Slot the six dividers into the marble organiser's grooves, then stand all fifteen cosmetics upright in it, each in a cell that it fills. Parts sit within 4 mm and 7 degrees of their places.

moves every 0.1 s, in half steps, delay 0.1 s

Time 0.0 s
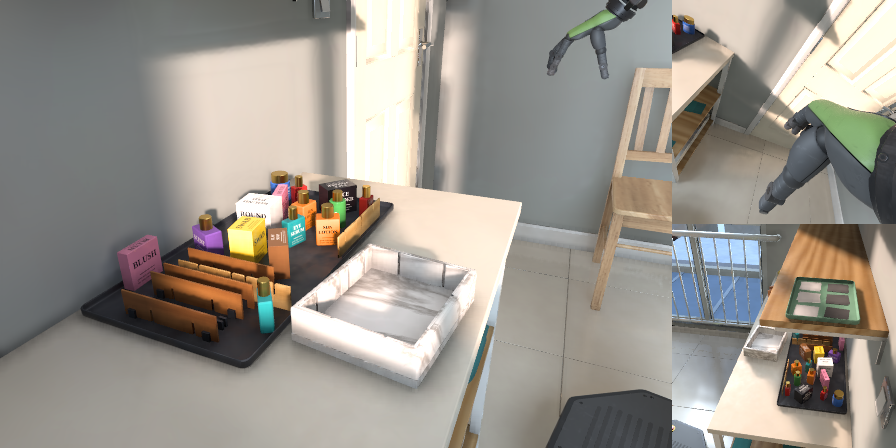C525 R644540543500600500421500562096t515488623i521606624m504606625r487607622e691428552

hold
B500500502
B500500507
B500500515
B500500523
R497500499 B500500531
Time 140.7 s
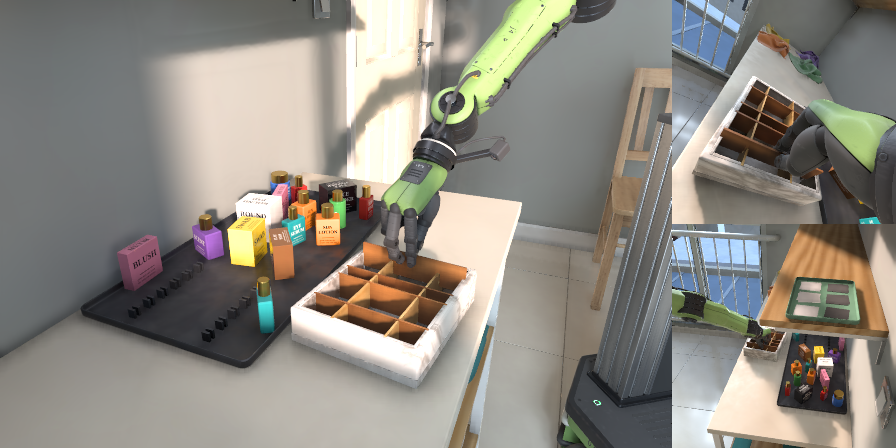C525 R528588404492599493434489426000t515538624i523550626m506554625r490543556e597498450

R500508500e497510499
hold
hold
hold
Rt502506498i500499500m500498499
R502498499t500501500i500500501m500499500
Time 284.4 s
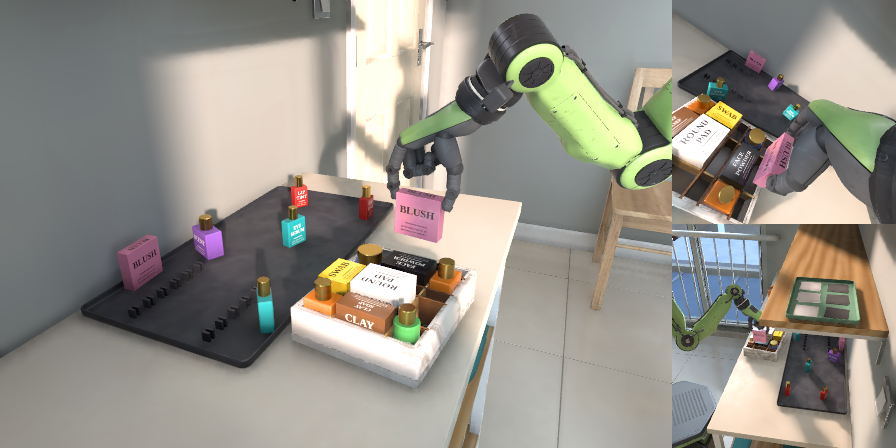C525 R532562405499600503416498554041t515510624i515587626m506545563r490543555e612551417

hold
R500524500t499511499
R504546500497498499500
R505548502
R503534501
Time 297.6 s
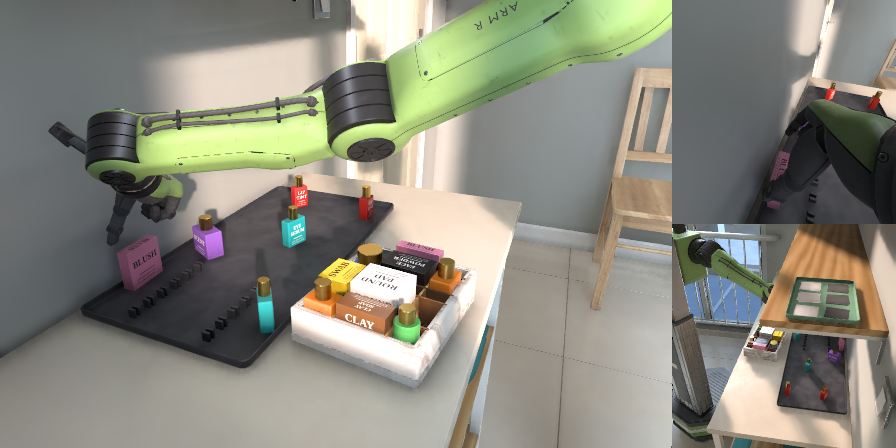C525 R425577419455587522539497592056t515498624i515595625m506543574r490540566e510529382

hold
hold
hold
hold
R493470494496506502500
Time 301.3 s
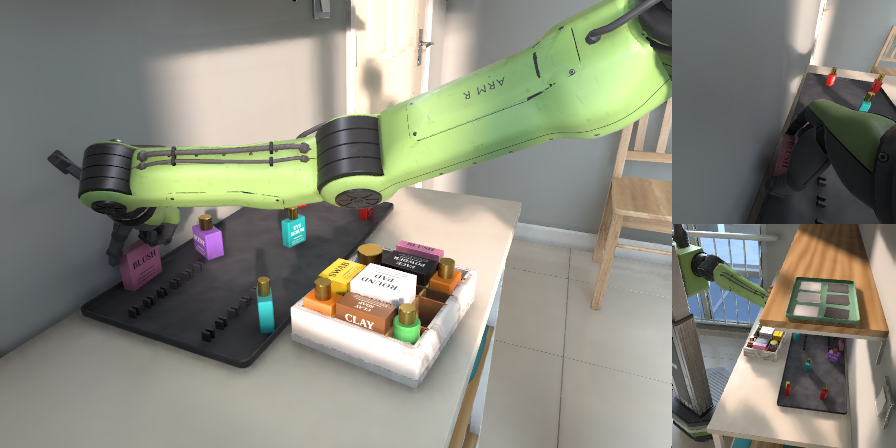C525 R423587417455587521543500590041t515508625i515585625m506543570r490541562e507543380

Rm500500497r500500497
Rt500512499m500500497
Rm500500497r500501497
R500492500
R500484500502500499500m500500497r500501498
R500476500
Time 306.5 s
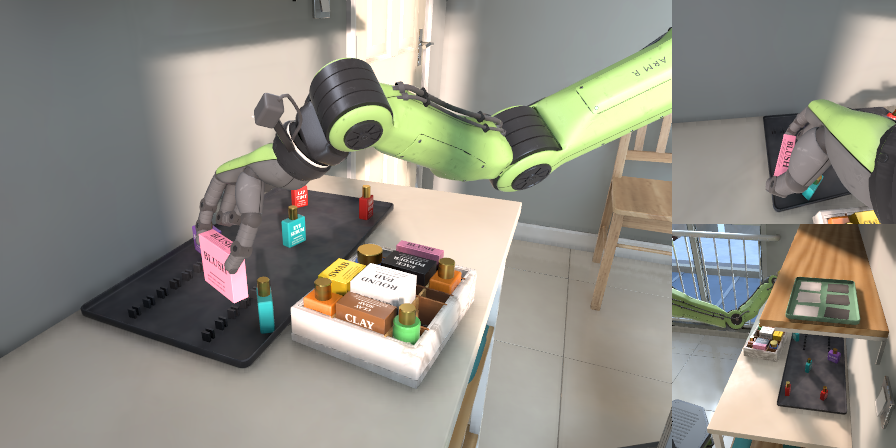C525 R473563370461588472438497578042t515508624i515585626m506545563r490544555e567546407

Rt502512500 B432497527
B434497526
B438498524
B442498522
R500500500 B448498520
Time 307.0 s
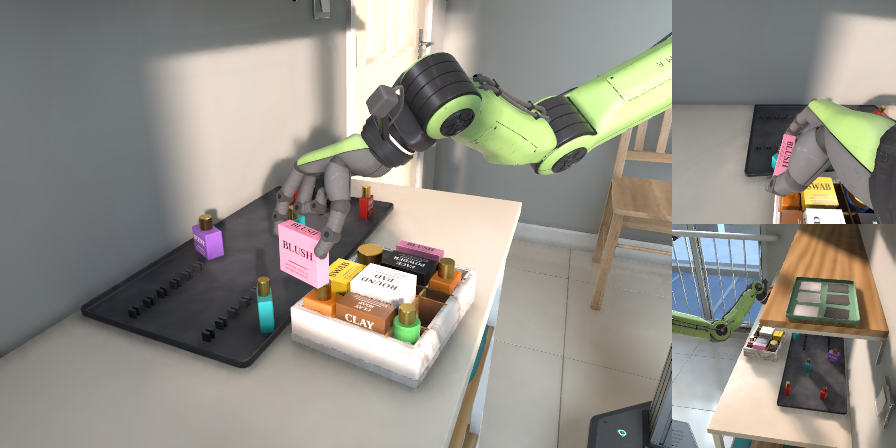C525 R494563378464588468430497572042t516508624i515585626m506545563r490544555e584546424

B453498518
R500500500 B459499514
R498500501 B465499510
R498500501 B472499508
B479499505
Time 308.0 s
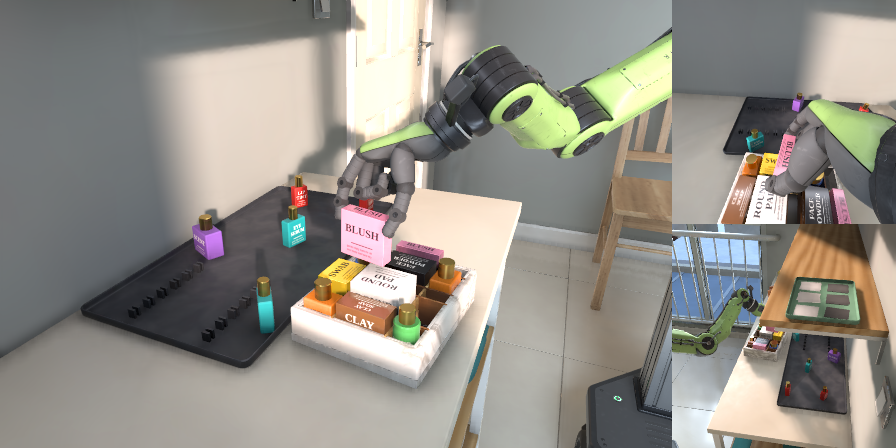C525 R510563388466588466425497566042t516508624i515585626m506545563r490544555e595546438

hold
hold
hold
hold
hold
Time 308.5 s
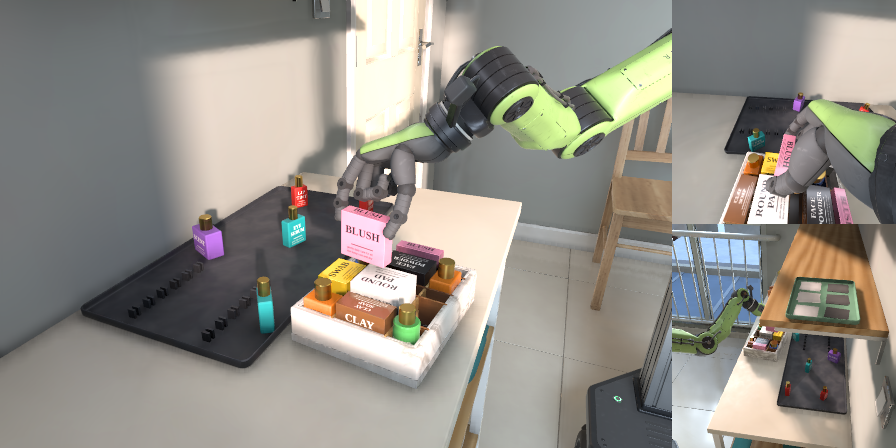C525 R510563387467588466425497566042t515508624i515585626m506545563r490544555e595546438

Rt502512500
hold
R504494498
R511480491
R522474486500498500500
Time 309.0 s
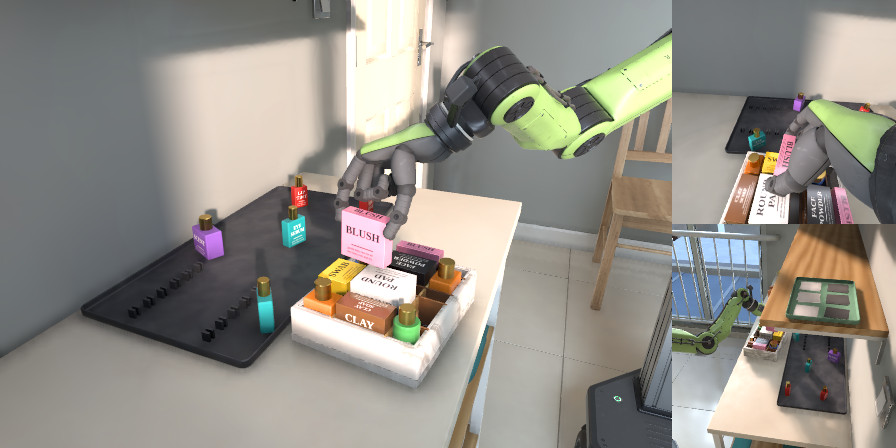C525 R511563386467588466425497566042t516508624i515585626m506545563r490544555e595545438

R535496480501496497500
R538520481504494494500
R525520487
hold
hold
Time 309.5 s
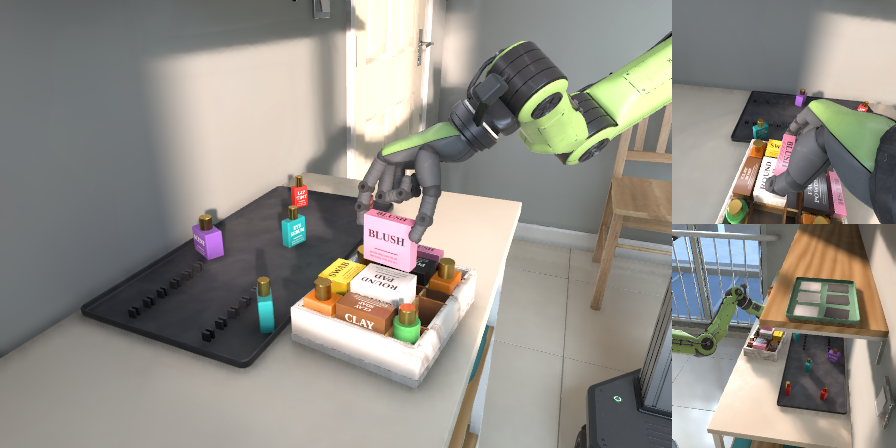C525 R518563383470589466423498563042t516508624i515585626m506545563r490544555e596548437

hold
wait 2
R500494500
R500480500e500482500
R500462500t500512499e500464500
R500448500e500452500
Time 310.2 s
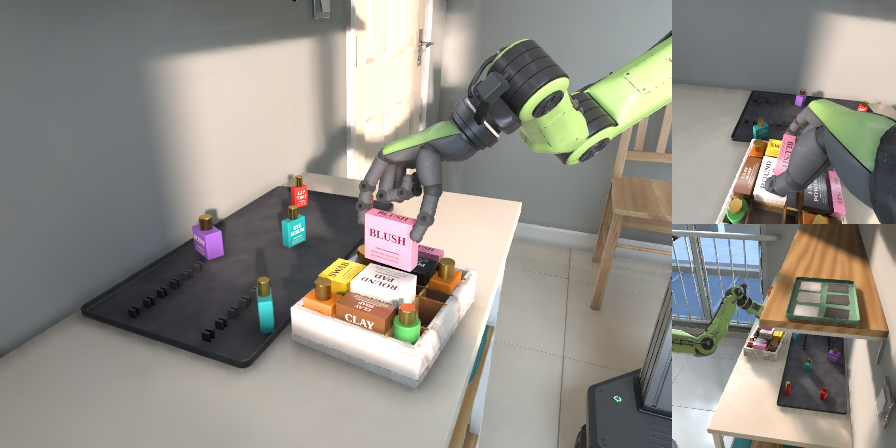C525 R518560382470589466423498563042t516508624i515585626m506545563r490544555e596544437

R503446501e499452498
R501450502e499454498
R500456500e500458500
R500458500e500458500
R502460499e500458500
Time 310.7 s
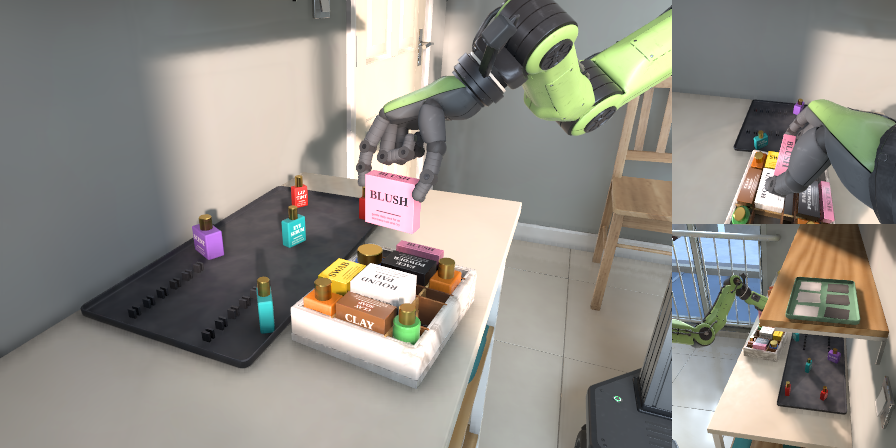C525 R518547383470589466423498564042t516508624i515585626m506545563r490544555e596532436

R502468499e503462501
R500484500e503476503
R500496500
hold
hold
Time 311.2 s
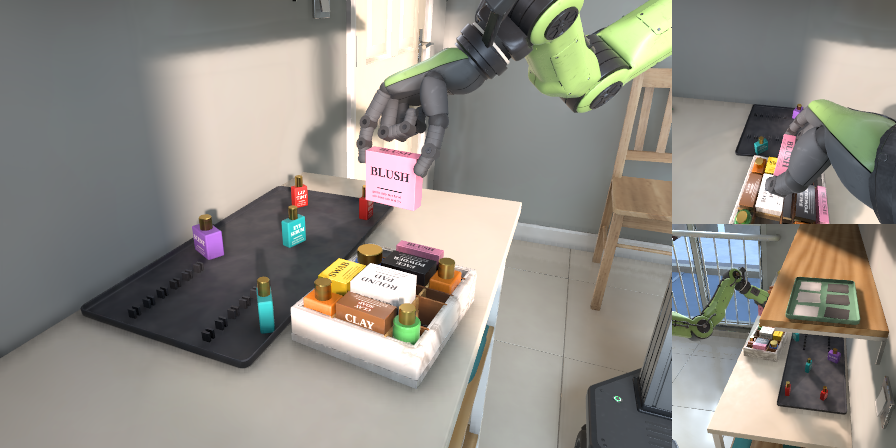C525 R518542383470589466423498564042t516508624i515585626m506545563r490544555e596527437

hold
R505526507502498504500
R509554511502498505500
R512570517502496505500
R514568516501496506500
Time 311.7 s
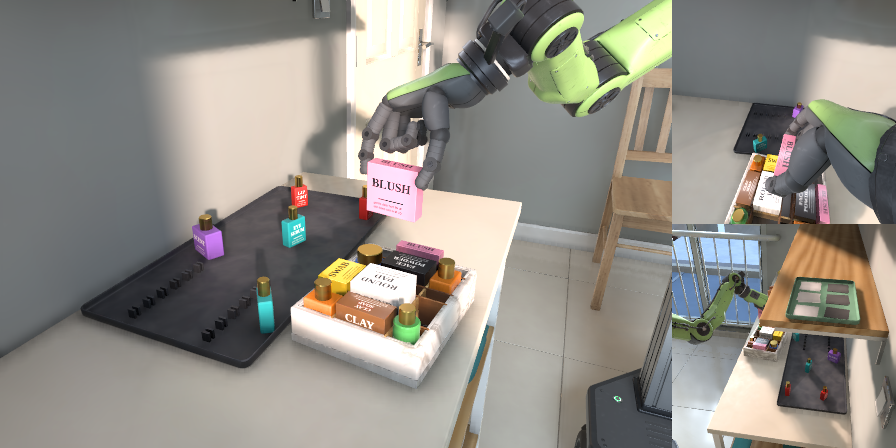C525 R519550384469589466422496563042t516508624i515585626m506545563r490544555e598531442

R516568517500494504500
R518562516502494504500
R512542512
R504524505500498500500
R500526500497500499500
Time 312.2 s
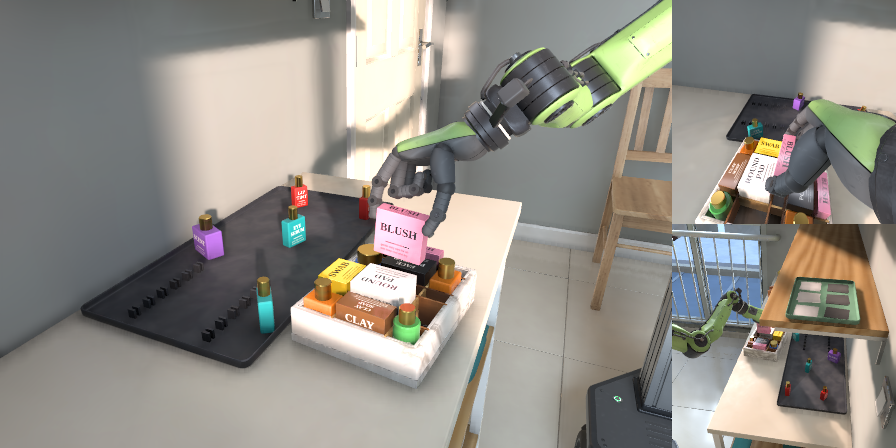C525 R522564388467588466420493559042t516508624i515585626m506545563r490544555e602536450

R500538500497500497500
R498538501
R498528501497500499500
R500520500497500499500
R500514500
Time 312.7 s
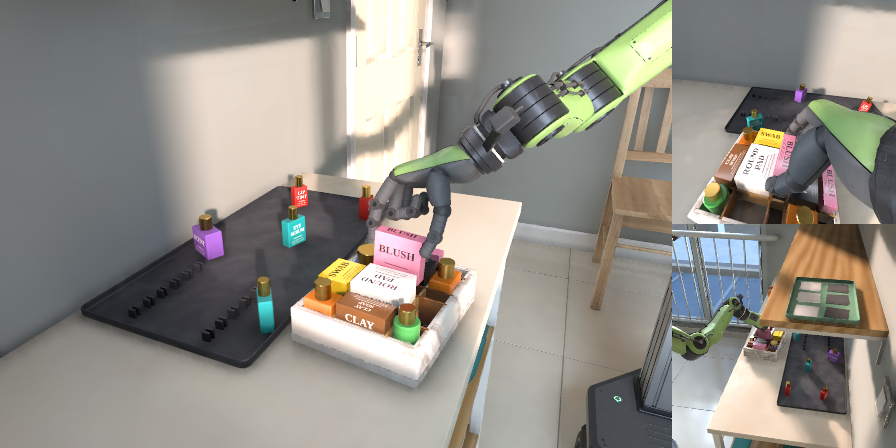C525 R522572388468588464420496559042t516508624i515585626m506545563r490544555e603538450

R500508500
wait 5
R502498499
hold
hold
hold
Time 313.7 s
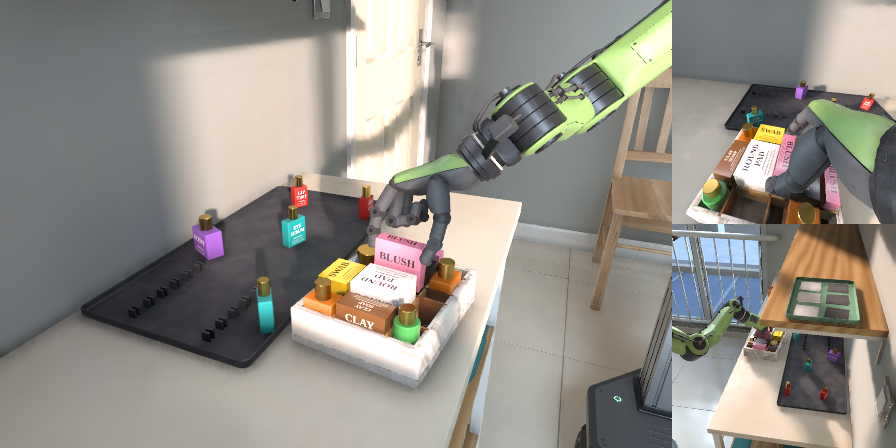C525 R522574388469588463419496559042t516508624i515585626m506545563r490544555e604539450

R498500501
R496502502
R498504501
R500508500499502498500
R501510502
R500510500
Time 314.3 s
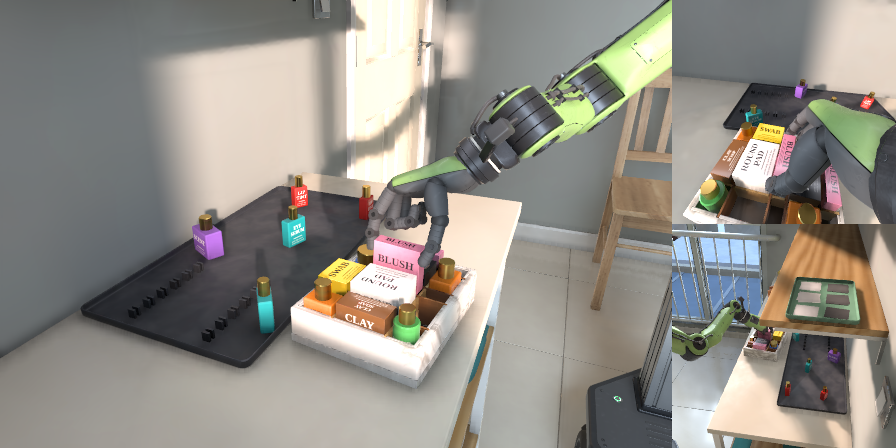C525 R522575389469588463420497560042t516508624i515585626m506545563r490544555e604539449

hold
hold
hold
R502504499
R500518500e501518502
R500534500e500534500
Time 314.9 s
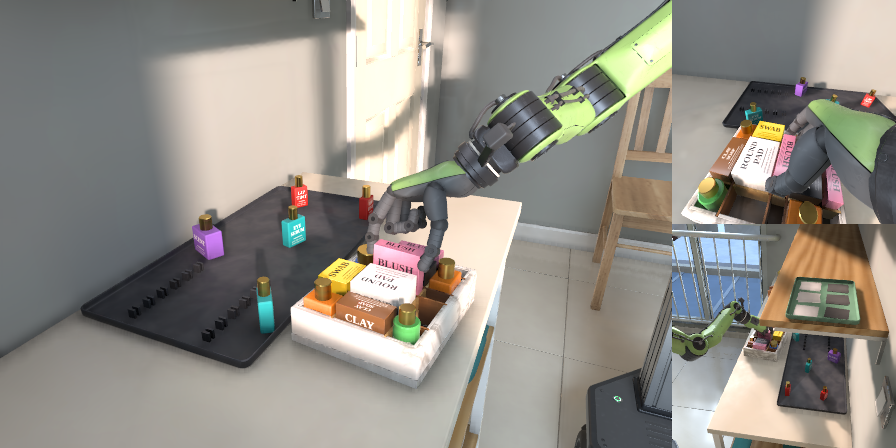C525 R522578389469588463420497560042t516508624i515585626m506545563r490544555e604540449

R500540500e500542500
R501534497e500536500
R502520499
hold
hold
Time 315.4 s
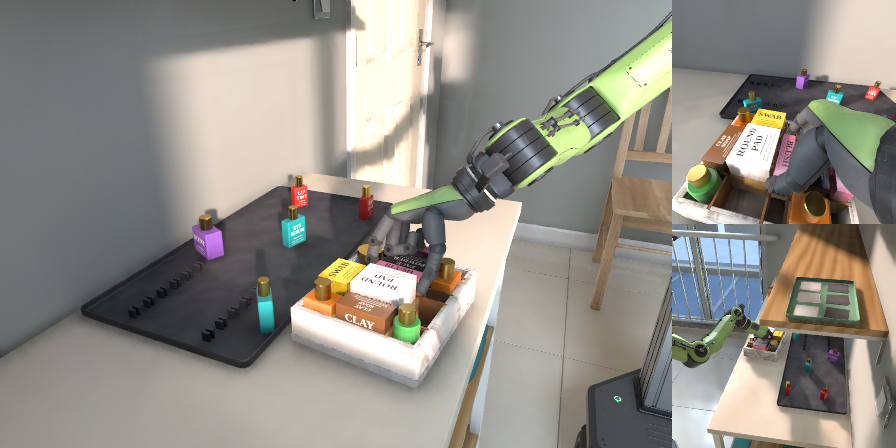C525 R522585389469588463420497560042t516508624i515585626m506545563r490544555e604548449

hold
hold
Rt499511500
Rt499505500i500494500
R500498500t500499500i500501500
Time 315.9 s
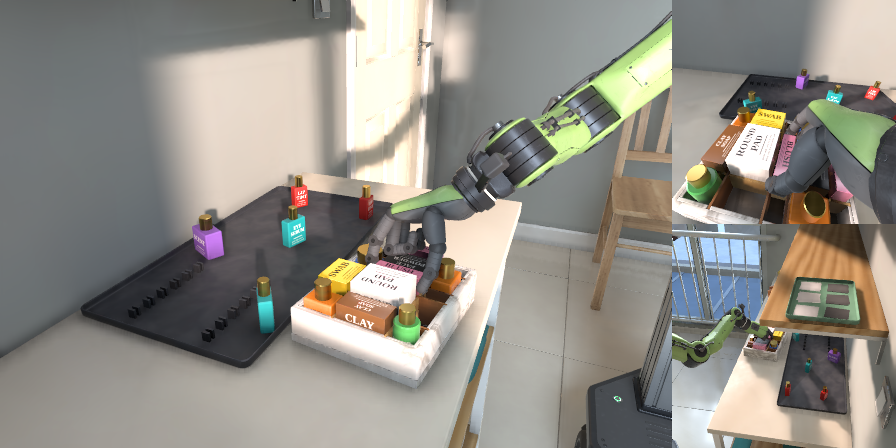C525 R522585389469588463420497560043t515507624i515586626m506545563r490544555e604547449

R500498500t500499500i500502500
R500496500t500498500i500503500
R500492500t500498500
R500488500501500502500
R500480500
R500470500503500501500t500499500m500499505r500498504
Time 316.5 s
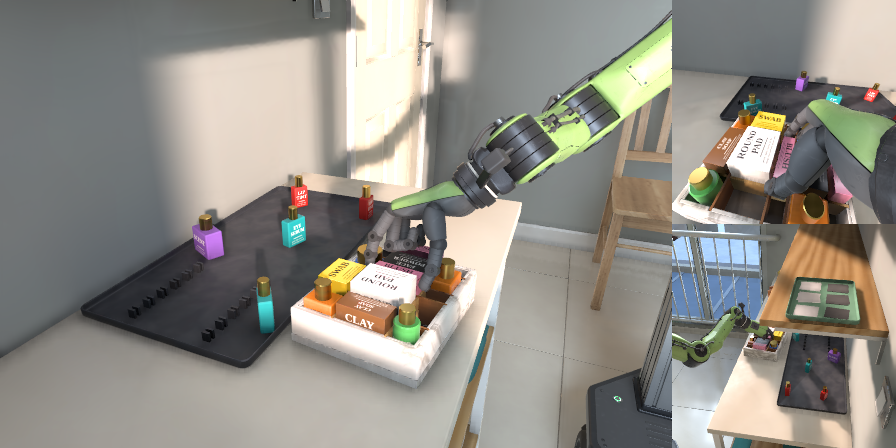C525 R522582389469588463420496560047t515505624i515589626m506545563r490544555e604547450

R502458499503502503500m500500506r500497506
R500450500503502503500m500500506r500498507
R491450510508506499500m500500506r500499506
R478456525515510494500t500505500i500497500m500499506r500499505
R467476543520512487500t500513500i500489500m500499504
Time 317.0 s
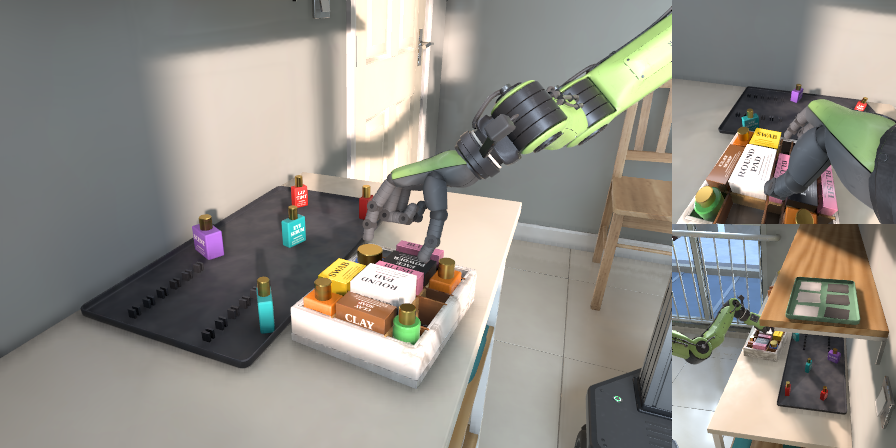C525 R520571391468590471422493563046t515505624i515588626m506544573r490540565e600543448

R459494560524514481500
R462500572524516476500t499511500i500489500
R467498578524516474500t499499500i500498500
R477504582523514472500t500504500i501494499m500500499r500501499
R487512584520512471500t500502500i500496500m499500500r500501500
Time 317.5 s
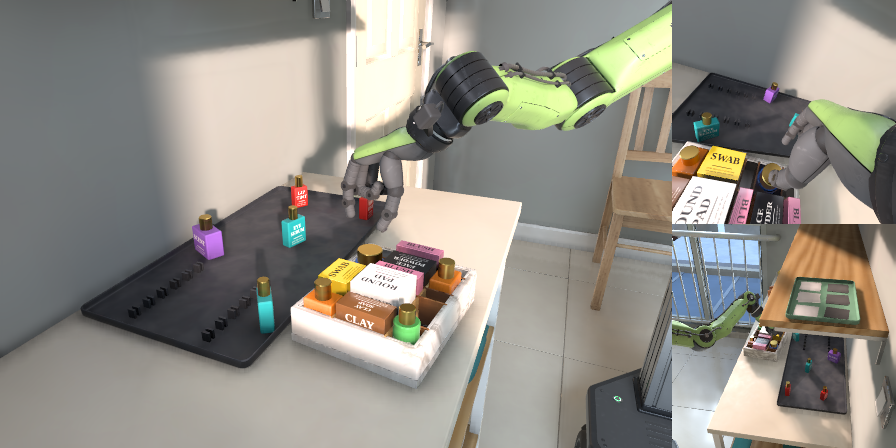C525 R511571410486599494430495571028t515517624i515576626m506544574r490540566e594533441

R497520571517510475500t501504500m500500501
R502522554512506482500t500501500m500500501
R504516529507504490500t500506499i500493499m500500499r500500499
R503506512503502497500t500501500i500497500m500500499r500499500
R503500501t500501500i500501500m500501500
